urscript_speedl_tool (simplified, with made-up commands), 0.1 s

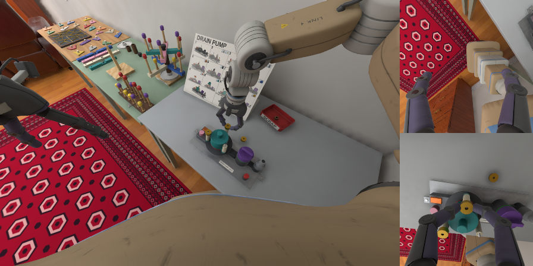R 106 450 320, -1 100 1, 82 1 -58, 18, tips 0 -17 146, 0 18 146. L -308 259 153, 0 100 0, 99 0 15, 126, tips 0 75 146, 0 -74 147. Base. Camera 566, -2 84 53, 100 2 0

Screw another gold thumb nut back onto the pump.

right: speedl(in_tool([0.004, 0.002, 0.000, -0.05, -0.05, 2.20]), a=5)
right: rq_move(248)
right: set_thumb([0.000, 0.000, 0.000])
right: set_index([0.000, 0.000, 0.000])
left: speedl(in_tool([0.000, 0.000, 0.000, 0.00, 0.00, 0.00]), a=5)
left: rq_move(0)
left: set_thumb([0.000, 0.000, 0.000])
left: set_index([0.000, 0.000, 0.000])
set_base([0.000, 0.000, 0.00])
